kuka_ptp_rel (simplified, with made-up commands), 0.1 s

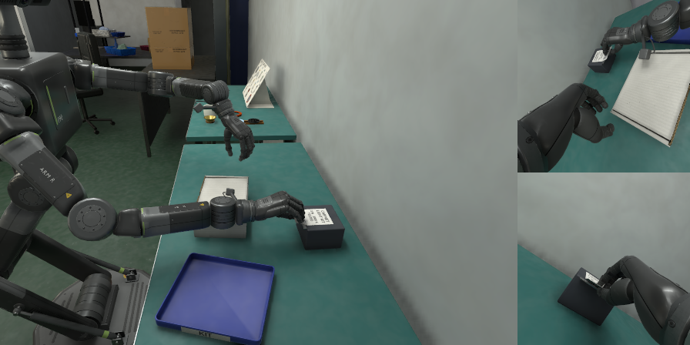R joints 40 27 -33 58 -60 -10 101, 730 -305 85, 76 0 -65, 65 0 76, 0, tips 15 42 124, 20 55 126, 4 55 125, -13 52 122, -27 52 110. L joints 80 13 -78 68 72 -60 8, 590 -37 163, -2 2 -100, -69 72 2, 34, tips 15 -23 124, 21 -72 125, 4 -71 125, -13 -72 122, -28 -74 109. Torso joints 335. Base. Camera 463 -978 616, 19 86 -48, 98 -20 3

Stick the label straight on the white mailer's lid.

; hold
